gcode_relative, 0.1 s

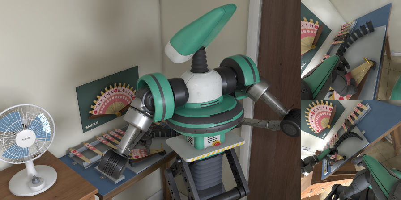R 180 -85 108, -17 96 -23, 85 2 -53, 96, tips 15 -12 123, 21 106 124, 4 106 125, -13 107 122, -28 104 102. L 321 122 29, 0 2 -100, -92 39 1, 19, tips 17 -24 107, 17 -70 108, 6 -44 74, -10 -40 66, -22 -39 59. Base. Camera -1062 687 1015, 83 -36 -42, -42 -91 -6

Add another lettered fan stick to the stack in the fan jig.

T2 G91 G1 X0.0 Y0.0 Z3.3 A0.0 B0.0 C0.0 S18.4
